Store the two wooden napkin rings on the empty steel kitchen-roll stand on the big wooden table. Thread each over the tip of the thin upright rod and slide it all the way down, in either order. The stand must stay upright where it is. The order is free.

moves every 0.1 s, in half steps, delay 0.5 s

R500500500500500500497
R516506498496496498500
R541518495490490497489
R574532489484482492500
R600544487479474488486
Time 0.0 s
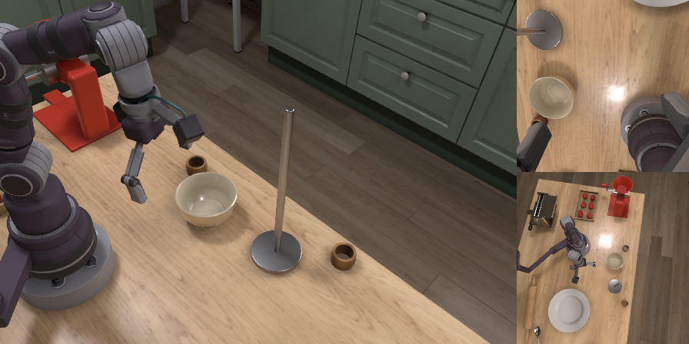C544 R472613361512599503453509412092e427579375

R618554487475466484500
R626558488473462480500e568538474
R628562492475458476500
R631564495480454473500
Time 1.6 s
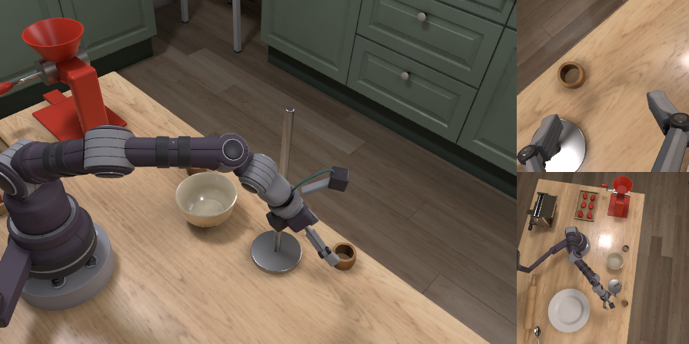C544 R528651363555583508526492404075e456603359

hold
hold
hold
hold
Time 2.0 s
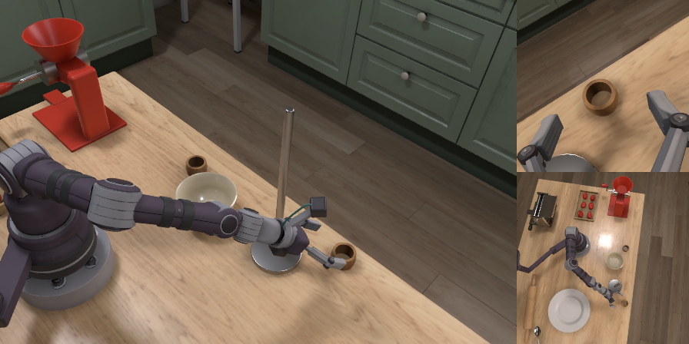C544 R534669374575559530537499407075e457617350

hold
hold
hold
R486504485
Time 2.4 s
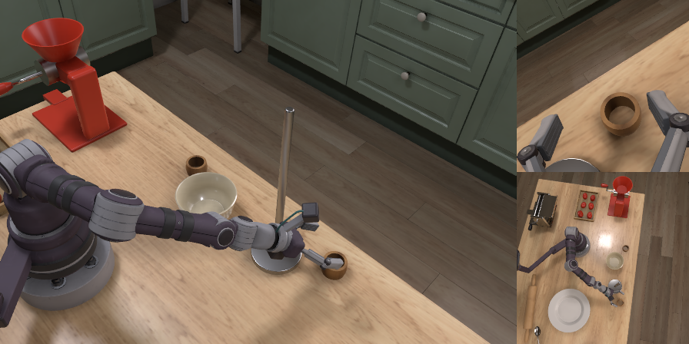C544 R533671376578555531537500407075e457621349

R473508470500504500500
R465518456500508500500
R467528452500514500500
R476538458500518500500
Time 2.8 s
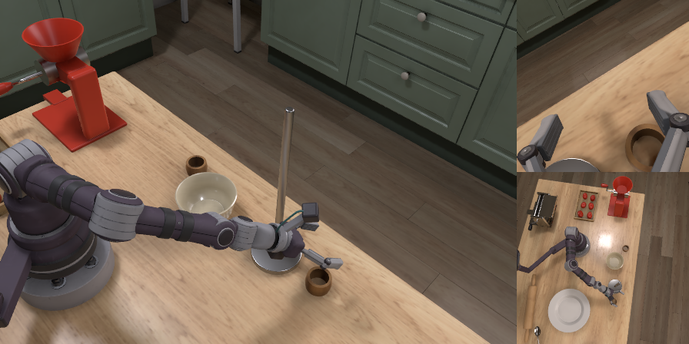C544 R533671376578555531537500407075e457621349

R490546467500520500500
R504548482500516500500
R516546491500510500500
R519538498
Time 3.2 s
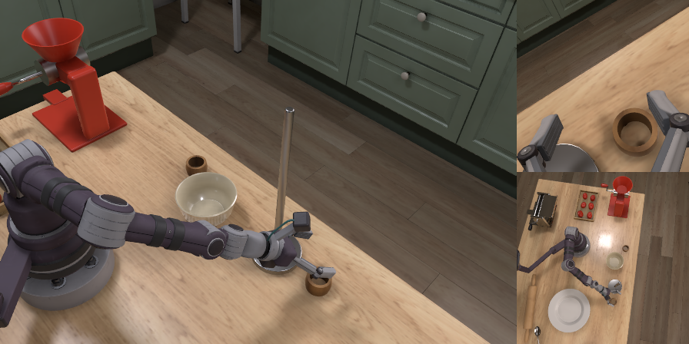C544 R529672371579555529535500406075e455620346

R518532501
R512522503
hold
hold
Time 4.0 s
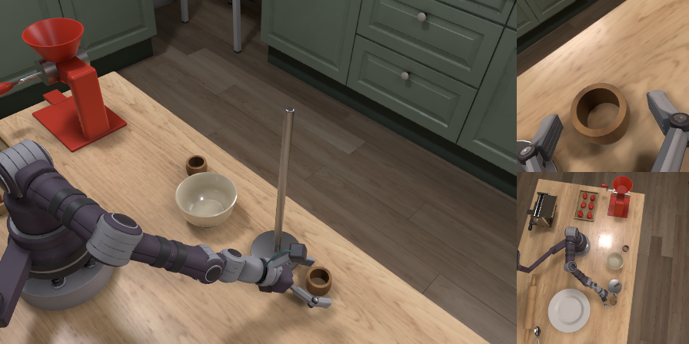C544 R531685366581554520524500403075e456630346

R500500500500500500460
hold
hold
hold
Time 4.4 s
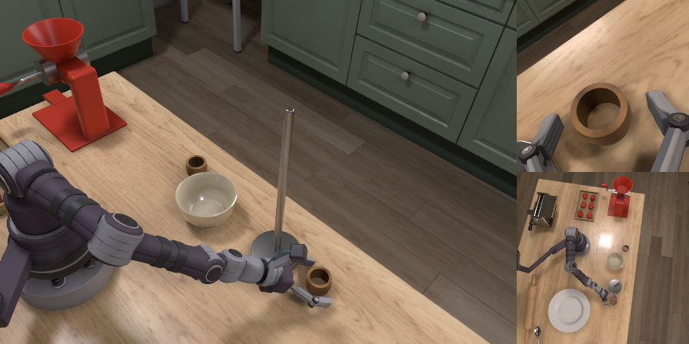C544 R531685366581554520524500403071e456630347

hold
hold
hold
hold
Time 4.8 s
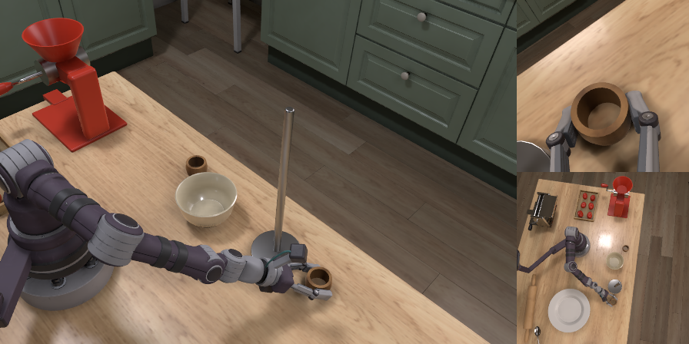C544 R531685366581554520524500403041e456630347

R500468500
R500436497
R500396493500492500500
R499376488500482500500
R495362484500474500500
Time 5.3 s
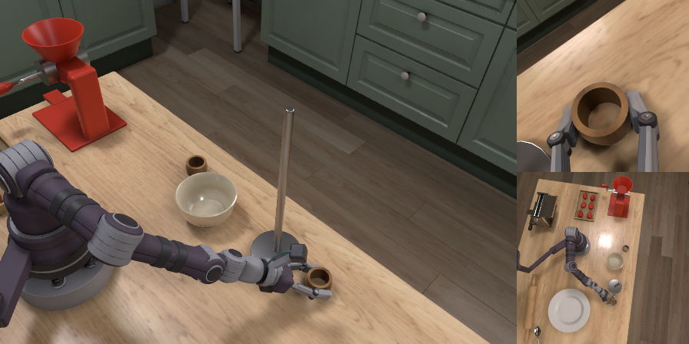C544 R531685366581554520524500403041e456630347

R490358483500468500500
R484356485500468500500
R477356490500466500500
R472356496500468500500
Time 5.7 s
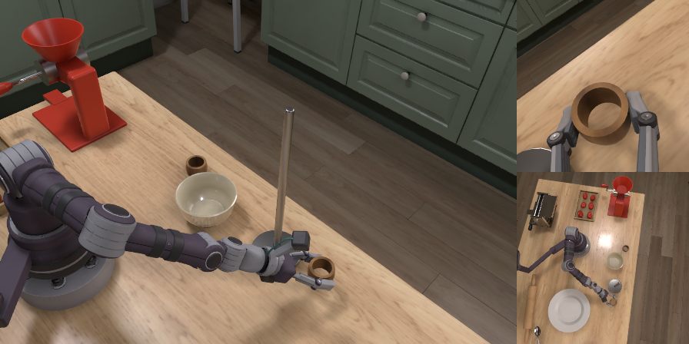C544 R531674366581555522526500403041e455624345

R468356501500468500500
R466358508500468500500
R463360517502468499500
R460362527502468499500
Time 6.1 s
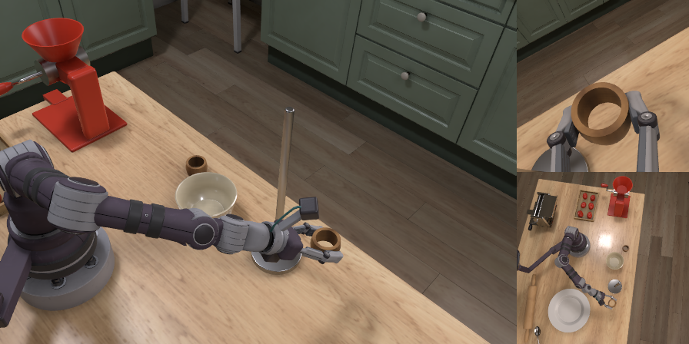C544 R529651363576555535542500409041e449610343

R459366538502466499500
R455376553500464500500
R457392567500462500500
R463418570502466499500
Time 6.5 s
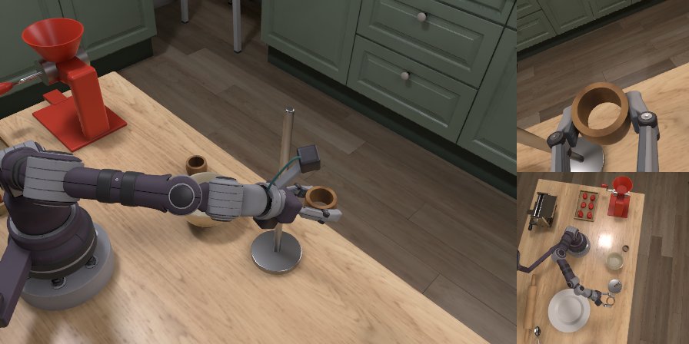C544 R524627363568555548558500418041e444600345

R472446563502472499500
R482472543
hold
hold
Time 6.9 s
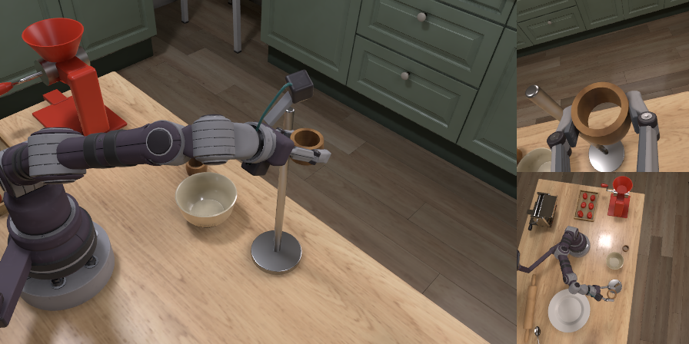C544 R517605370558555560572500431041e445596350

hold
hold
R503502510
R506506521
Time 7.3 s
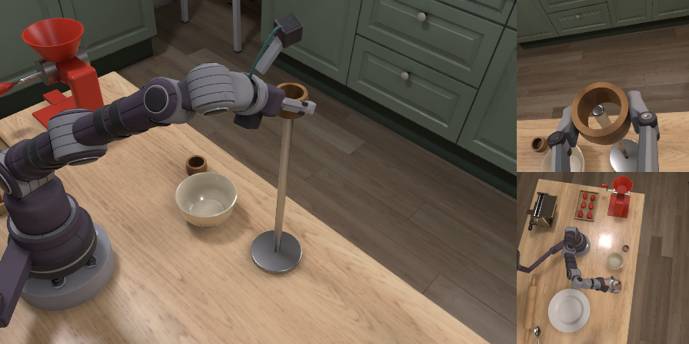C544 R512596379549555568581500442041e449595357

R508514524
R506524521
R503534510
R499544506
R498556501500498500500
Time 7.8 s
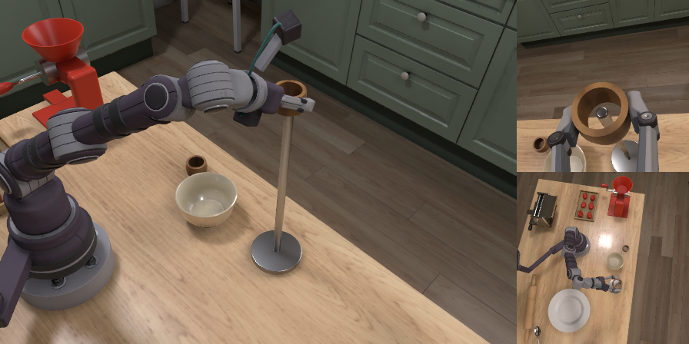C544 R512596380549555568581500442041e449595357

R498568501
R500588500500496500500
R500606500500496500500
R499622498500494500500
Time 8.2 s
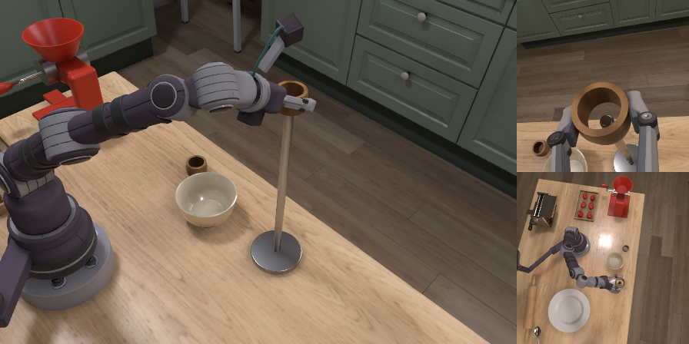C544 R513600383549555568581500442041e447594355

R499628498500494500500e508530477
R499630498498492501500
R497630500498492501500
R497632500500492500500
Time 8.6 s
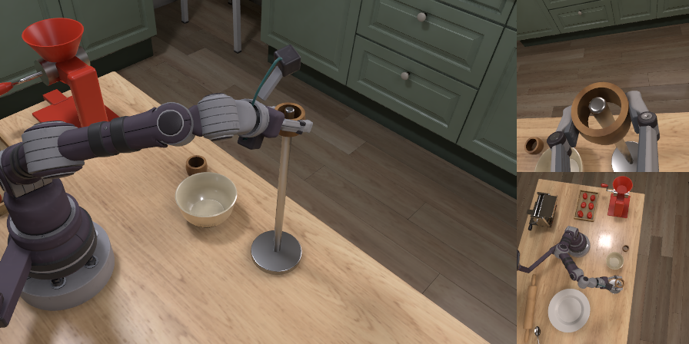C544 R513610384548554569582500443041e444595350

R498632501500492500500
R500632500498492501500
R500630500498492501500
R499628498498494501500
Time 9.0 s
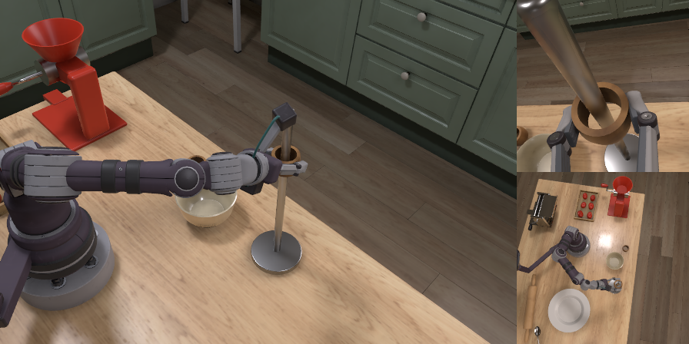C544 R513631384546554571584500446041e445600345

R497622500498496501500
R497604500498496501500
R500584500
R500560500
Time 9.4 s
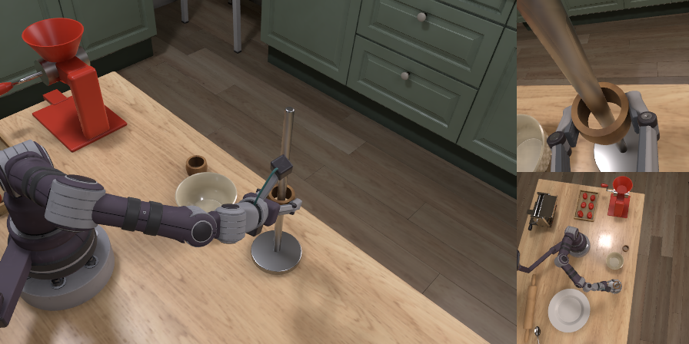C544 R513653384542554573587500450041e449610343

R500542500
hold
R499510498
hold
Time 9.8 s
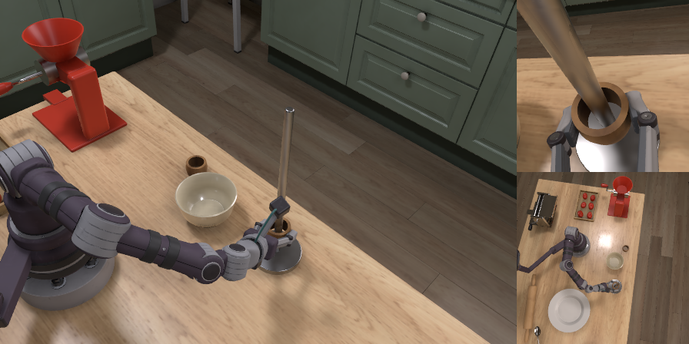C544 R513673384539554574588500453041e454623344

hold
hold
R500502500500500500525
hold
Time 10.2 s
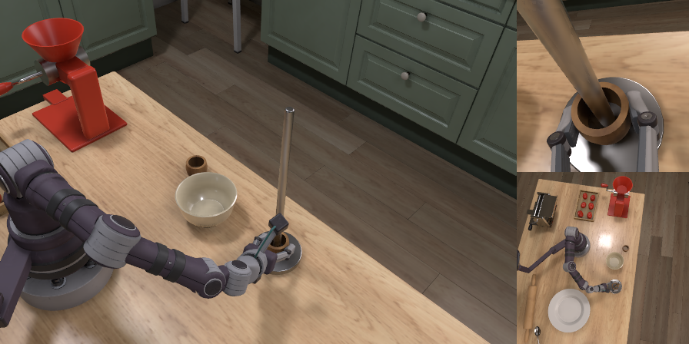C544 R513682384539555574589500454041e455630346

hold
hold
hold
hold
hold
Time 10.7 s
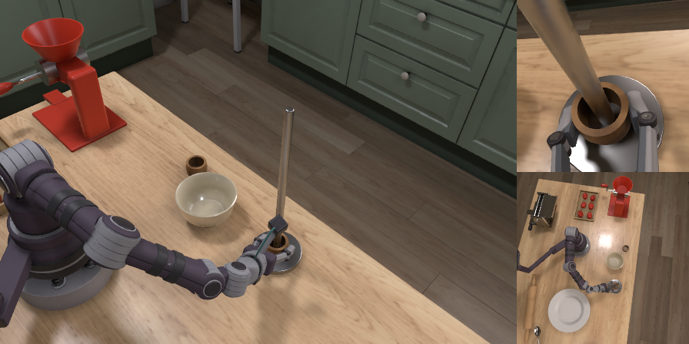C544 R513682384539555574589500453041e455630346

hold
R499496496
R489482478
R476464458499498498500
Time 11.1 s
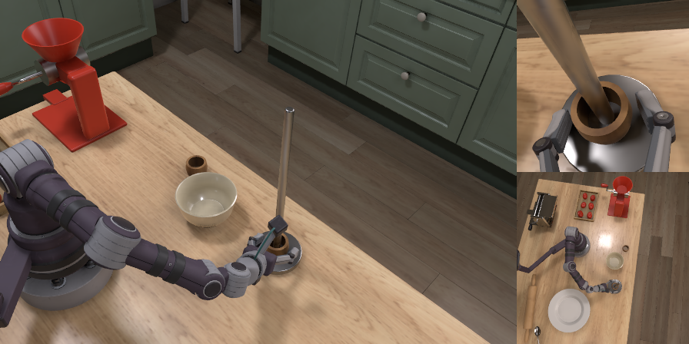C544 R513682384539555574589500454063e455630346

R463448447494492495500
R453442450486482488500
R447444472476466478500
R445450496466450468503
R446458515460440460500
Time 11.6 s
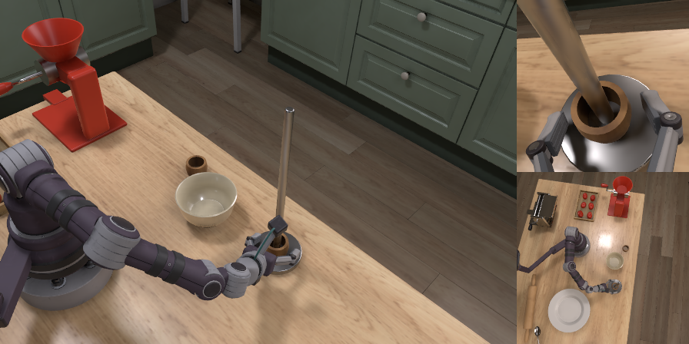C544 R513682383539555574589500453066e455630345

R448462524458434457505
R449464528458430457500
R450466530461428457500
R453468530462428459500
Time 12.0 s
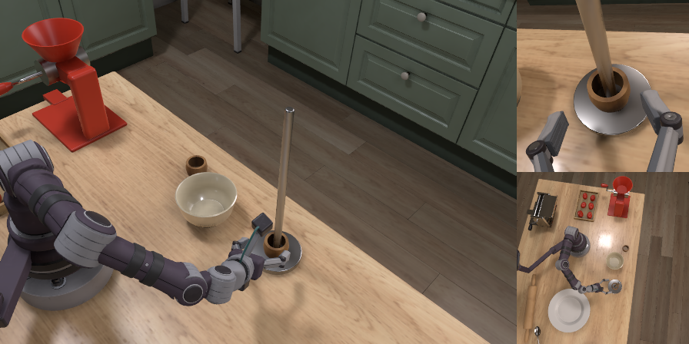C544 R507674375537557574591494459066e449620340

R454470529465428459500
R457472529465426459500
R457474529466426461503
R460476530466426461500
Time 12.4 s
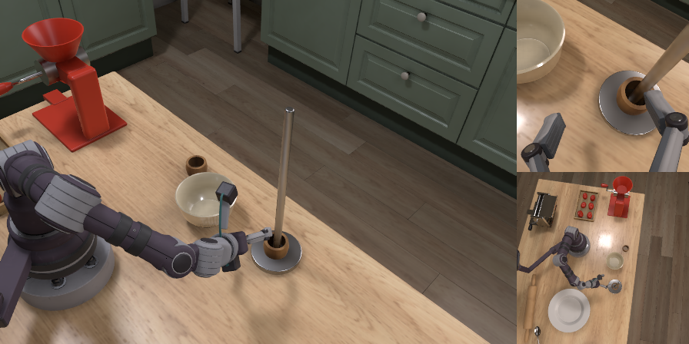C544 R497666378526567570593465500071e447606343

R460478530467424462500
R463478530470424463500
R466480531470424463500
R466482531471424464500
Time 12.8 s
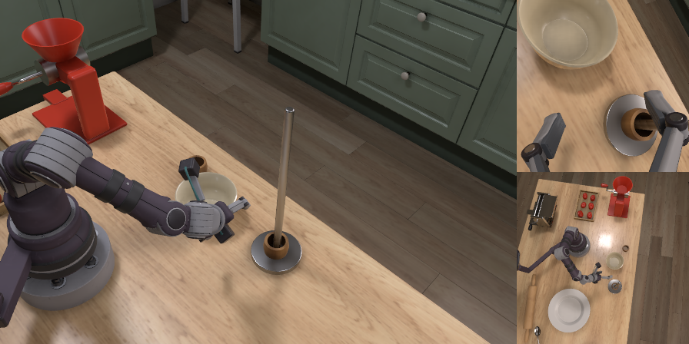C544 R490661382517575564577450539071e445596351

R468486531471422464500
R468486531471422464500
R471488532471422464500
R471490532471424464500
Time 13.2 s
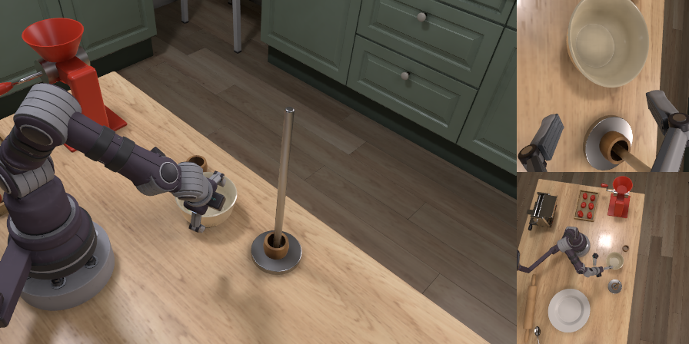C544 R483657387509585552534448579074e441588359

R474492532470424463500
R477494532469426461500
R477496532467426462500
R478498531463426463500
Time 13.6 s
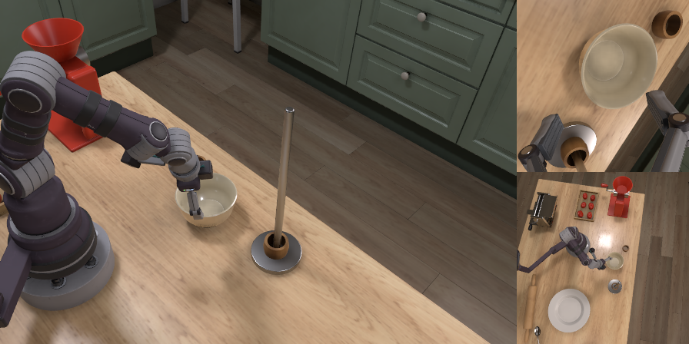C544 R478654392507591542492459591074e436583367

R480500533461428464500
R482500533459428465500
R482502533459426468500
R484504535458426471500
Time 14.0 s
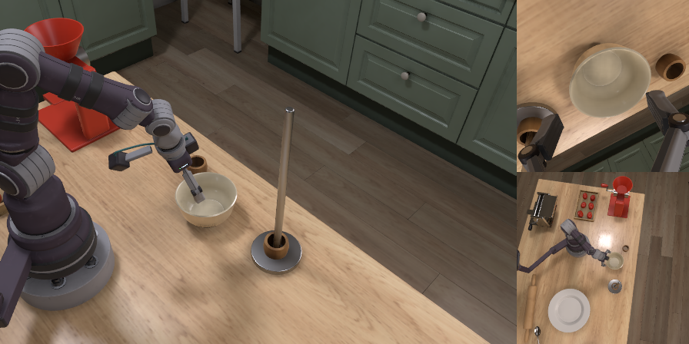C544 R473653398513595528441485579074e430580374

R485506536460424473500
R486508538461424474500
R486510538464422475500
R487512540464422475500
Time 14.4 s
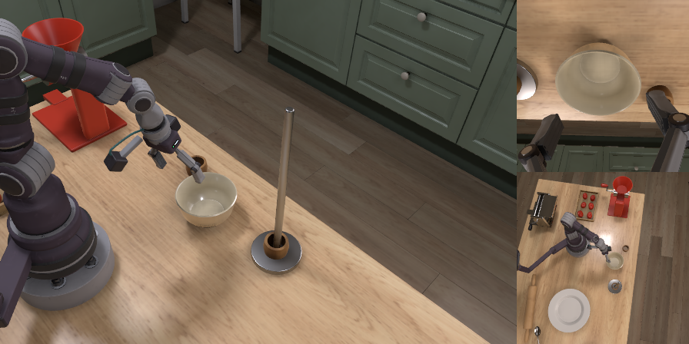C544 R469652402523596516416511553074e424579378

R488516541464422475500
R491518542461424474500
R491520542461424474500
R494522542462424473500
